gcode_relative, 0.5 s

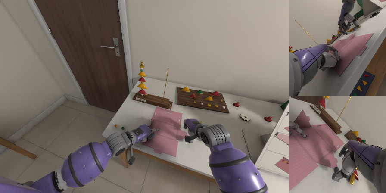R 483 -134 16, 1 0 -100, 98 22 1, 27, tips 15 18 109, 16 76 111, 6 44 73, -10 41 65. L 431 63 -16, 29 -21 -93, -76 54 -36, 0, tips 33 -79 94, 29 -114 120, 5 -40 64, -10 -38 59. Base. Camera 155 19 566, 70 17 -69, 23 -97 0

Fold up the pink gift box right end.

T1 G91 G1 X0.2 Y0.2 Z-19.4 A-0.4 B0.4 C2.6 S30.9
T1 M100 (thumb) 0.5 -7.1 -1.2
T1 M100 (index) -0.5 7.0 -1.7
T1 M100 (middle) 0.1 0.1 3.7
T1 M100 (ring) 0.0 0.2 3.8
T2 M100 (thumb) -1.1 0.1 0.7
T2 M100 (index) 0.1 3.2 0.7
